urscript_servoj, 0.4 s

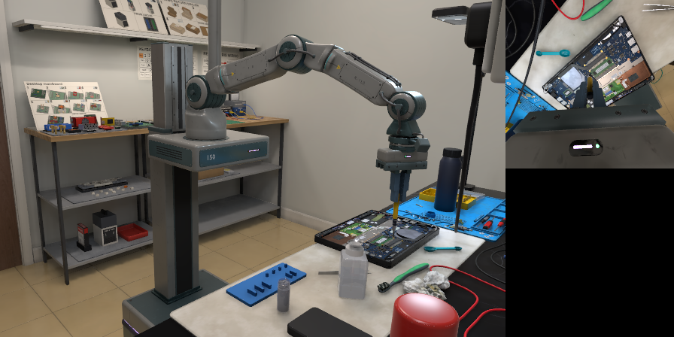R joints -8 66 -8 51 8 62 -145, 752 65 130, 2 1 -100, -55 -83 -1, 10. Torso joints 560. Base. Camera 1150 -848 409, -69 69 -23, 70 71 2
servoj([-0.1475, 1.1570, -0.1350, 0.8913, 0.1454, 1.0842, -2.5285])
rq_move(231)
set_torso([0.560])
set_base([0.000, 0.000, 0.0000])

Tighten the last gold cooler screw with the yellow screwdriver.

servoj([-0.2207, 1.1676, -0.3190, 0.9086, 0.3378, 1.0915, -1.7565])
rq_move(255)
set_base([0.000, 0.000, 0.0001])
